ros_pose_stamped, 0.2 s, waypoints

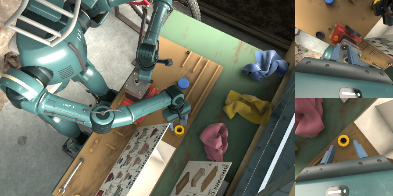R 571 46 88, 22 -14 -97, -52 -86 0, 58. L 383 112 230, 0 0 -100, 29 -96 0, 23. Base. Camera 750 -527 1696, -20 35 -91, 87 48 -1
right_pose: {position: {x: 0.5707, y: 0.0458, z: 0.0879}, orientation: {x: 0.955, y: -0.265, z: 0.125, w: 0.036}}
right_gripper: {position: 0.0578}
left_pose: {position: {x: 0.3834, y: 0.1118, z: 0.2299}, orientation: {x: -0.989, y: -0.146, z: 0.000, w: 0.000}}
left_gripper: {position: 0.0234}
base: {forward: 0.0000, left: 0.0000, turn_left: 0.000}

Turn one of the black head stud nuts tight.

right_pose: {position: {x: 0.5708, y: 0.0462, z: 0.0874}, orientation: {x: 0.955, y: -0.265, z: 0.125, w: 0.037}}
left_pose: {position: {x: 0.3834, y: 0.1118, z: 0.2269}, orientation: {x: -0.993, y: -0.116, z: 0.000, w: 0.000}}
left_gripper: {position: 0.0001}
